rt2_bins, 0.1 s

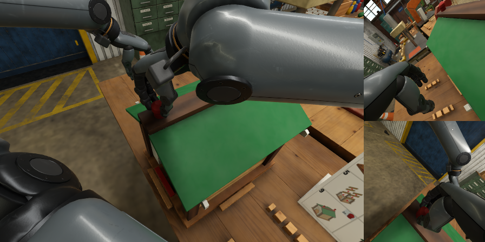R 316 200 388, -1 1 -100, 25 97 1, 20, tips 16 28 123, 25 63 124, 6 65 124, -14 58 121. L 483 382 315, 1 0 -100, -91 42 0, 46, tips 17 -16 124, 26 -78 125, 6 -78 125, -15 -78 121. Base. Head 29 49. Camera 117 36 631, 58 32 -75, 48 -88 0

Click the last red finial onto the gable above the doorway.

0 128 128 126 128 128 128 242 127 130 126 128 129 130 128 130 130 128 128 128 128 128 128 128 128 128 133 128 128 128 128 128 128 128 128 128 128 128 128 128 128 128 128 128
